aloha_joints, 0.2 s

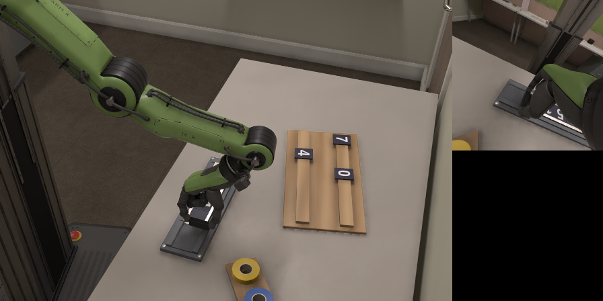R joints 39 5 35 -113 -167, 450 -249 53, -6 -20 -98, -97 23 1, 26, tips 15 18 124, 15 73 125, 7 45 62, -11 43 56. Torso joints 870. Base. Camera 604 -1048 946, -9 75 -65, 99 11 -1
[0.672, 0.086, 0.614, -1.973, -2.914, 0.27, 0.015, 0.018, 0.124, 0.015, 0.073, 0.125, 0.007, 0.045, 0.062, -0.011, 0.043, 0.056, 0.870, 0.000, 0.000, 0.000]

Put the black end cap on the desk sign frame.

[0.611, 0.088, 0.677, -1.987, -2.906, 0.11, 0.016, 0.029, 0.122, 0.016, 0.064, 0.123, 0.007, 0.045, 0.062, -0.011, 0.043, 0.056, 0.870, 0.000, 0.000, 0.000]
